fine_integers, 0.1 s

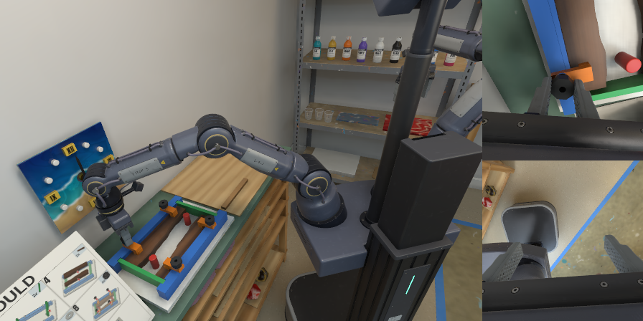R 312 -316 1136, 0 0 -100, 0 -100 0, 110. L 42 780 953, 0 0 -100, -85 -52 0, 29. Base. Camera -591 507 1591, 82 -12 -56, -20 -98 -7
31213,-31633,113581,31412,-4,-23,11000,4242,78050,95334,-27397,15296,-28,2857,0,0,0

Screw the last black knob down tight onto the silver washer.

31220,-31615,113583,31420,-4,-14,11000,4214,78042,95356,-27524,15215,-124,4357,4,0,-4
